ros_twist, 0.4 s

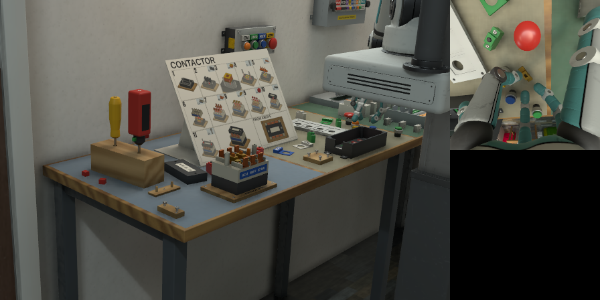R 412 -451 46, 5 3 -100, -89 -46 -6, 31, tips 0 -21 147, 113 -37 129, 15 20 147, -15 20 146, -113 -36 129. Base. Camera -592 1346 548, 64 -70 -30, -73 -68 4

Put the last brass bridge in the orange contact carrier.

twist: {linear: {x: 0.001, y: 0.001, z: -0.039}, angular: {x: 0.00, y: 0.00, z: 0.02}}
gripper: {position: 0.031}
thumb: {thumb_x: 0.000, thumb_y: 0.000, thumb_z: 0.000}
index: {index_x: 0.000, index_y: 0.000, index_z: 0.000}
middle: {middle_x: 0.000, middle_y: 0.000, middle_z: 0.000}
ring: {ring_x: 0.000, ring_y: 0.000, ring_z: 0.000}
little: {little_x: 0.000, little_y: 0.000, little_z: 0.000}
cmd_vel: {linear: {x: 0.000, y: 0.000}, angular: {z: 0.000}}
